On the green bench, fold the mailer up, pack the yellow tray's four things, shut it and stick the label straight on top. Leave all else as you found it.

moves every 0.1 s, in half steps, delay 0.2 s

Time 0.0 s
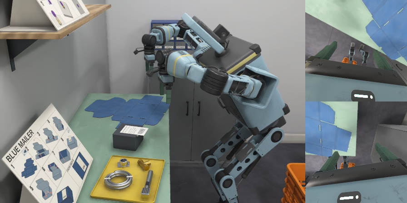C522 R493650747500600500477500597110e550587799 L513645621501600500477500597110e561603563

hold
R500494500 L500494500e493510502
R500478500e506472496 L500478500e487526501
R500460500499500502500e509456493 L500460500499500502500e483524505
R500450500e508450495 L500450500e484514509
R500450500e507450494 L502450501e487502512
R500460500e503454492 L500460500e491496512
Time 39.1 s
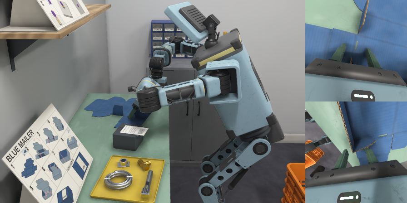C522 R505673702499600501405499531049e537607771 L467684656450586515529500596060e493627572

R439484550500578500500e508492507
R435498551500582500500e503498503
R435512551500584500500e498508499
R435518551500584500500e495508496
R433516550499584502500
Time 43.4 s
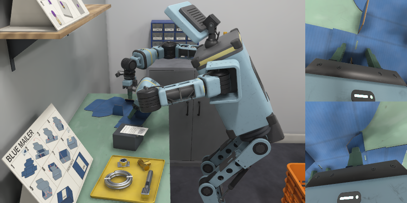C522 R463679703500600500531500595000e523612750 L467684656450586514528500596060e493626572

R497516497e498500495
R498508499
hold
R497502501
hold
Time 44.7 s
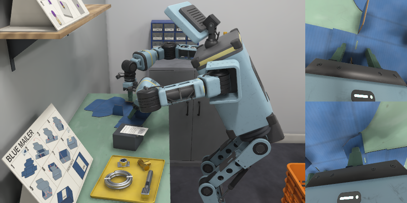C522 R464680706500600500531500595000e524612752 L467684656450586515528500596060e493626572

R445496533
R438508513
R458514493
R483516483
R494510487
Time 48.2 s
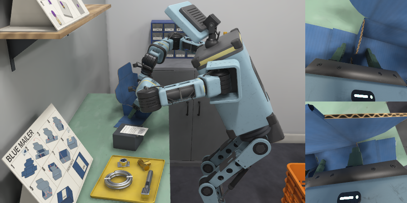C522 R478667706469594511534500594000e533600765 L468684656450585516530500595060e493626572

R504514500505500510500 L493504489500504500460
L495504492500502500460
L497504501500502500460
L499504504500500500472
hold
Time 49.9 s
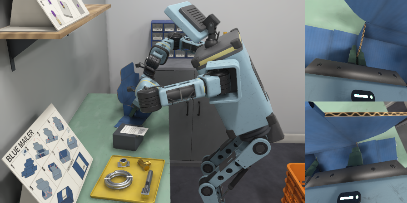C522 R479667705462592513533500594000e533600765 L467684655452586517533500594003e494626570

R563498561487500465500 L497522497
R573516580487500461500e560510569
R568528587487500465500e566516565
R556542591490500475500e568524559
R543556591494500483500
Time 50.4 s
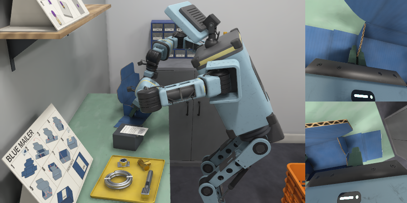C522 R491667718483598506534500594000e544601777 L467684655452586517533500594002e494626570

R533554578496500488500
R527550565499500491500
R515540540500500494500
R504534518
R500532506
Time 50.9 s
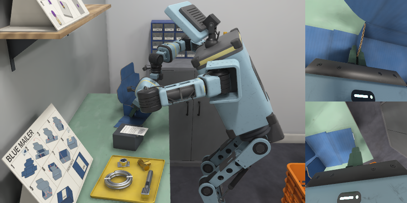C522 R503680740499600500534500594000e560608790 L467684656452586517533500594002e494626570

R499526502
R498516499
hold
hold
R488508491500498500500
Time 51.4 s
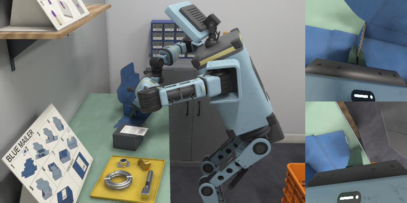C522 R505685743500600500534500594000e561611790 L467684656452586517533500594002e494626570

R478504484500496500500
R478502485
hold
hold
hold
R495502496500500500500
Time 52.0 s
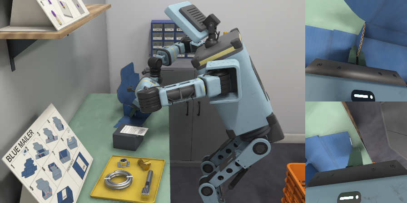C522 R502685741500600500532500595000e558611789 L467684656452586517533500594002e494626570

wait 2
R493502495
R494500493
R494492493
R494482493e500486500
R493470489e500480500
R492464486
R490460481
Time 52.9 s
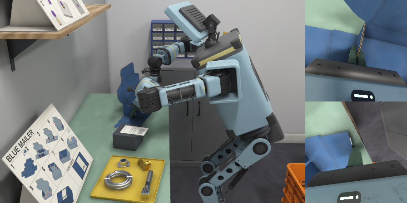C522 R502683741501600501532499595000e558610789 L467684655452586517533500595002e494626570

R489458477
R490464471
R488470468
R491482478
hold
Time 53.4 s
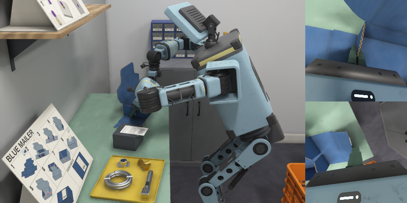C522 R500673737500600501532499595000e556605787 L467684655452586516533500595002e494626570

hold
hold
R503516516
R509534533
R510546536
R507548526e516514510
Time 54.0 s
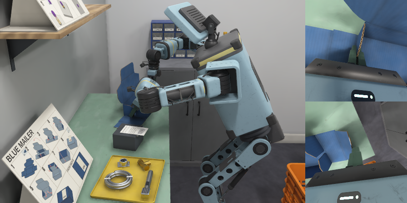C522 R500672736500600501532499595000e556605787 L467684655452586517533500595002e493626570

R504544512
R497536501
R496524494
R493502489
R492474482
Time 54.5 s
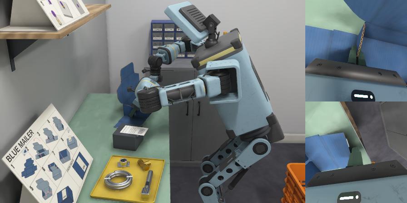C522 R502684742500600500532500595000e559610789 L467684655452586517533500595002e494626570

R488448474
R485432465
R484426458e475462480
R480430450e468462476
R478436443e463466467
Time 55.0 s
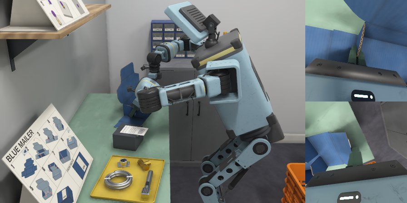C522 R500675737500600501532499595000e556607787 L467684655452586516533500595002e494626570

R475448435e457472461
R473460428e451472452
R471474423
R468484418500500500520
R469502416
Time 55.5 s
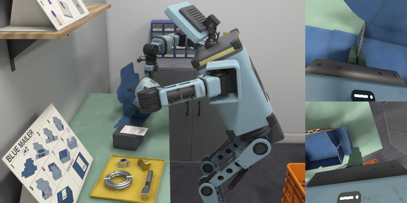C522 R495659720501600500532499595000e545598777 L467684655452586516533500595002e494626570

R470516419500500500540
R481528448499500502530
R491534479499500502538e488506485
R496534505503500510500e502504505
R495528513507500522500
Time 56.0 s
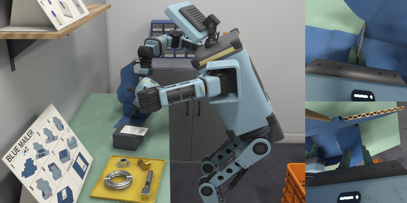C522 R488659700500600501532499595040e532597762 L467684655452586517533500595002e494626570

R492522510508500524500
R490516503508500524500
R492510499505500515500
hold
hold
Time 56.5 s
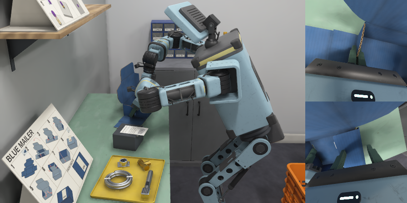C522 R487666701482598506532500595064e533598764 L467684655452586517533500595002e494626570

R494520504506500513500
R491536507509500527500
R492542510510500529500
R493542514510500529500e496510499
R493542519509500527500
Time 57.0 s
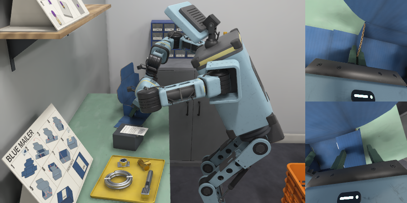C522 R486670701471595510532500595064e533599764 L467684655452586517533500595002e494626570

R496538522507500522500
R502534524505500510500
R503530520503500503491
R500520504
R496512492501502496472
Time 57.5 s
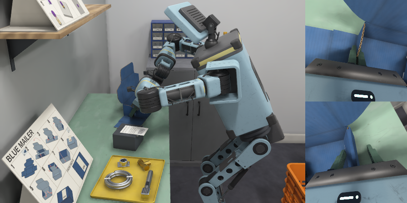C522 R486679706451586516532500595064e533603765 L467684655452586517533500595002e494626570

R495512490
R496510494504502495480 L498522495
R497508501
R500506511503502497481
R501504515
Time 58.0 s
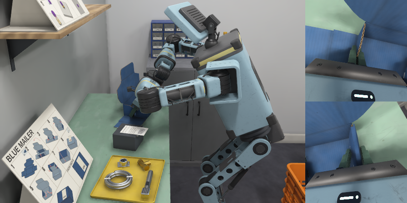C522 R485680703450585515532502595031e531604763 L467684656452586517533500594003e494626570

R503502516
R501504515
hold
hold
R500508511
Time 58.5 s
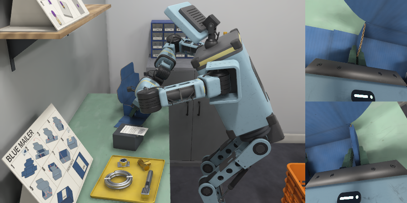C522 R485680704450585513532504595020e533605765 L467684656452586517533499594003e494626570

R500514511
R498520510e493500491
R500528511
R500536511
R500542511
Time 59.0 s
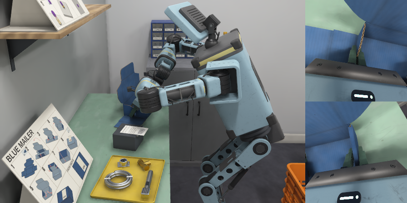C522 R486680704450586514532504595016e533604765 L467684656452586517533500594003e494626570

R500546513
R500548513
R500548513507500494504
hold
R500550513
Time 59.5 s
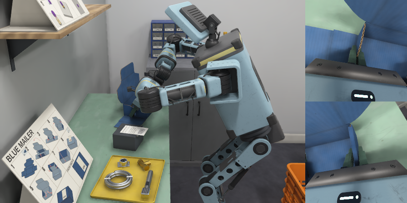C522 R486680704449585514532503595015e532605765 L467684656452586517533500594003e494626570

hold
hold
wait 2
R500530511
R498514510502502488500
R499506508
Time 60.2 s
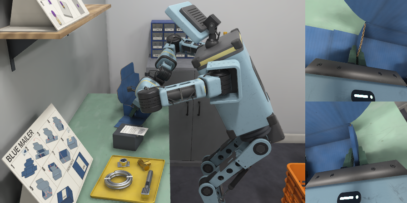C522 R486680704447583515531503595016e532605764 L467684656452586517533500594003e494626570

R499500508505500493490e499490497
R498498506504500495493e498488495 Le501504496
hold
hold
hold
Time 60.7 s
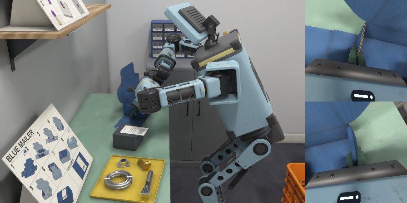C522 R486680705450585516532501595009e532604765 L467684656452586517533499594003e493626570

R499502502
R499504502
R499510502
R499516502
R499522502
R499530504
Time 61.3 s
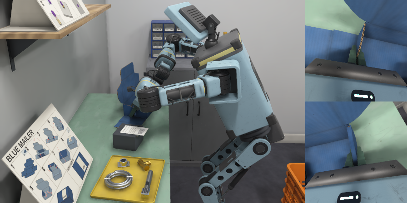C522 R486680705450585516532501595009e532604764 L467684656452586517533500594003e493626570

R500536504
R500542504
R500540504503500497504
R500540504501500496510
hold
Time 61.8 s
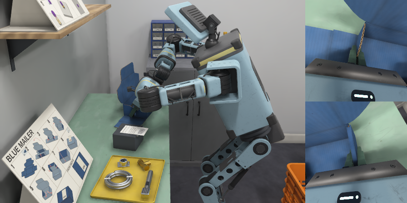C522 R486680705450585516532501595009e532604764 L467684656452586517533500594003e493626570

hold
hold
R493520506503500503500
R492520505503500503492
hold
hold
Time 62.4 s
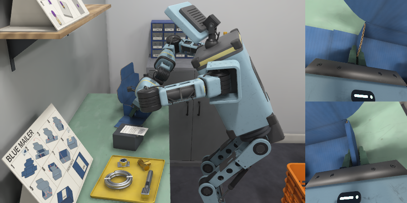C522 R487683705453587515532501595019e532606764 L467684656452586517533500594003e493626570

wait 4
L498510495
L498500495500500500521
L497496497
L497492497
R493520506 L497482501
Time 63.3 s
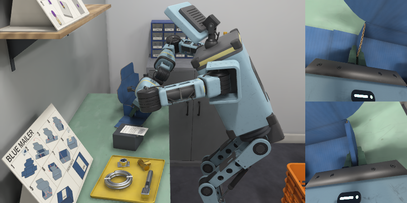C522 R486683704453587515532500595011e532606764 L467684655452586517532500595003e493626570

L497466501
L497436501
L496416494499500497476e499448491
L492430459492500482500
L487458420486500463500
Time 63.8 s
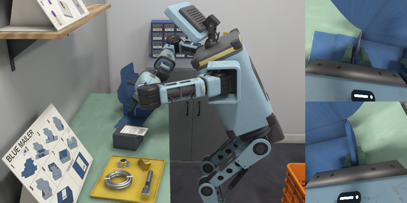C522 R486683704453587515532500595011e532606764 L467672655452586517533500594024e493621569

L482492398483500449500
L479518390481500446500
L477546396485500458500
L474566407491500473500e521520461
L473570422494500483500e517522470
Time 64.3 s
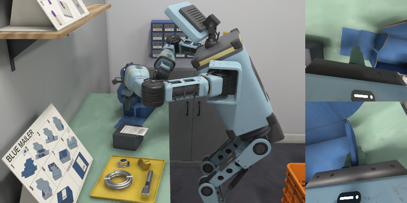C522 R486683704453587515532500595011e532606764 L463666631487599505533500594000e497614558

L476562442496500488500e511520483
L485554465496500492500
L491540484
L495532496
L497526501
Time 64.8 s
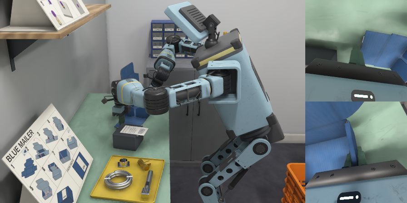C522 R486683704453587515532500595011e532606764 L458683614501600501533499594000e501619551

L499518502
hold
hold
L503506514
L508502524498498499500
L507502522
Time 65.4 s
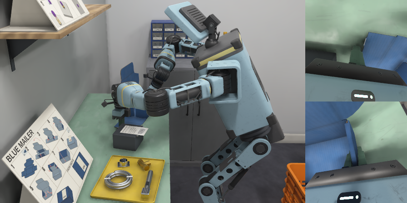C522 R486683704453587515532500595011e532606764 L458686614500600500533500594000e501621551

L501502509
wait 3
L499502508
L501500509
L501492509
L500482511
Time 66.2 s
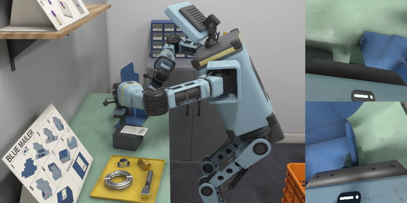C522 R486683704453587515532500595011e532606764 L459686616500600499532501595000e500621553

L501472513
L503466516
L506460519
L506460524
L507464528e494480511
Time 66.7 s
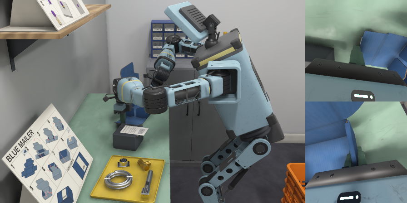C522 R486683704453587515532500595011e532606765 L460679618500600499532501595000e500619553

L508470531e493480512
L504484523
L502496511
hold
hold
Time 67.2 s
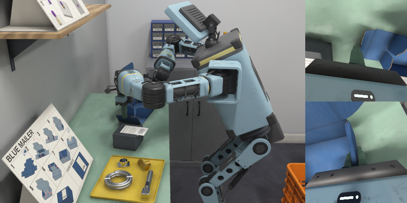C522 R486683705453587515532500595011e532605764 L461671623500600499532501595000e498615556

L493518485
L486536467
L485546465
L488548474
L492544486
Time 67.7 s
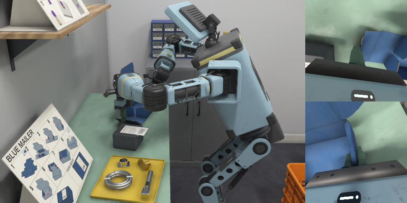C522 R486683705453587515532500595011e532605764 L460676618500600500532500595000e500617554

L496538500
L499522508
L501504513
L504474518
L507450526
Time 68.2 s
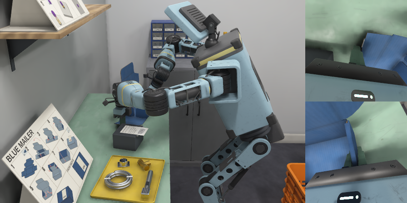C522 R486683705453587515532500595011e532605764 L459685616500600500532500595000e500621553

L510434536e487466517
L512426543e485462524
L516428550e485468531
L517436557e485468535
L520450567
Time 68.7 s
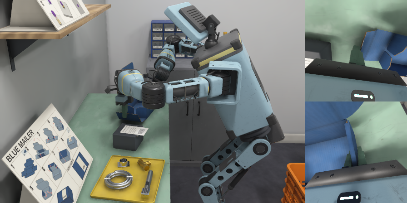C522 R486683705453587515532500595011e532606765 L462669625500600500532500595000e498615556

L522460572
L525474577
L523486581500500500520
L527502584
L525516582501500498540e487502564
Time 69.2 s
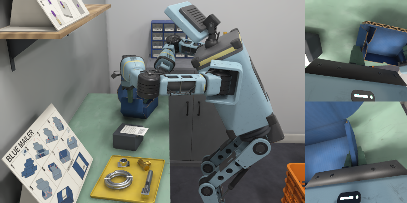C522 R486683705453587515532500595011e532605764 L469657644500600500532500595000e493609570

L515528552501500498529e492506544
L503532520501500503536
L494534500505500510500
L489530494508500520500
L490522498510500525500
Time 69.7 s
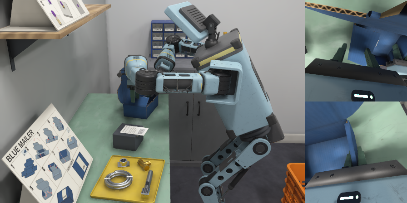C522 R486683705453587515532500595011e532605764 L473662658498600500532500595062e490610583

L492516504508500524500
L494510504505500515500
hold
hold
hold
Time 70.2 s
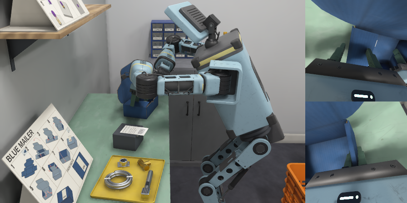C522 R486683705453587515532500595011e532606764 L472666658481598507532500595063e491612578

L491520501504500512500
L487536501507500526500
L486544497509500529500e504518482
L486542493510500529500
L485542488509500527500
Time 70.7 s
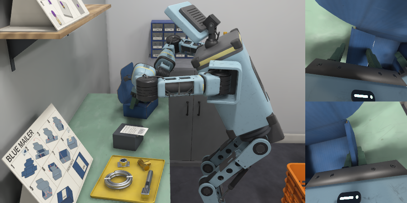C522 R486683705453587515532500595011e532606764 L471671658469594511532500595063e491615576

L485538484507498522500
L487534483504500512500
L489532483501500503491
L495520496
L499508508498500499473
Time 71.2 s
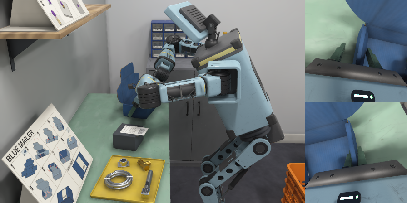C522 R486683705453587515532500595011e532606764 L468680654451586517532499595064e493621569

L501508513
L498506510496498500481
L497504503
L494502493498498499490
L493500491496498499490e499490497
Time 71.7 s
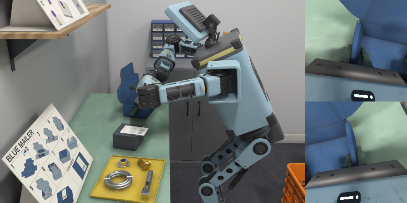C522 R486683705453587515532500595011e532606764 L469681657451586518533499594028e493623571

L491500488496498500490e499486497
L491498490495500502490e500492500
L493498491495500502490
L494500493493500502490
L494502493493500502491
